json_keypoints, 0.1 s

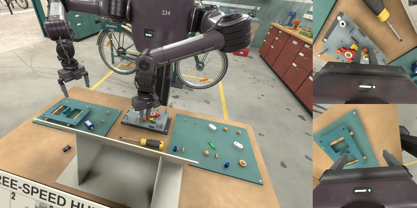R 350 -353 95, -1 0 -100, -94 34 1, 110. L 395 26 51, 0 0 -100, 64 -77 0, 21. Base. Camera 905 165 548, -78 -14 -61, -24 97 8
{"right": {"points": [350.4, -353.3, 215.4, 410.8, -375.1, 95.0, 288.7, -330.6, 95.8]}, "left": {"points": [395.3, 25.4, 170.8, 408.2, 9.7, 50.8, 382.1, 41.3, 50.9]}, "base": [0.0, 0.0, 0.000]}

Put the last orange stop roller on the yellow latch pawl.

{"right": {"points": [350.5, -353.2, 215.4, 410.9, -375.1, 95.0, 288.8, -330.6, 95.8]}, "left": {"points": [394.5, 25.4, 170.3, 410.4, 6.5, 50.3, 378.5, 45.0, 50.4]}, "base": [0.0, -0.2, 0.000]}
